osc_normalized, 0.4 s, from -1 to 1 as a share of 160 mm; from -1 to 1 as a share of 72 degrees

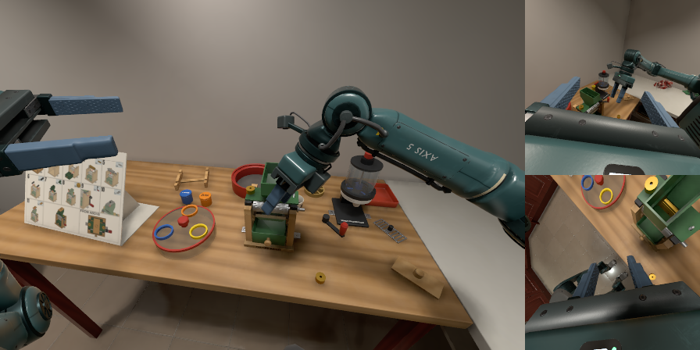R 425 25 1165, 2 44 -90, 85 -48 -22, 52. L 328 232 1353, 55 -83 -7, -83 -54 -12, 110. Base. Camera 117 12 1435, 82 11 -56, 14 -99 0

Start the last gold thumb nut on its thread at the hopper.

[0.092, -0.202, -0.396, -0.088, -0.164, 0.421, 0.06, 0.000, 0.000, 0.000, 0.000, 0.000, 0.000, -1.00, 0.000, 0.000, 0.000]
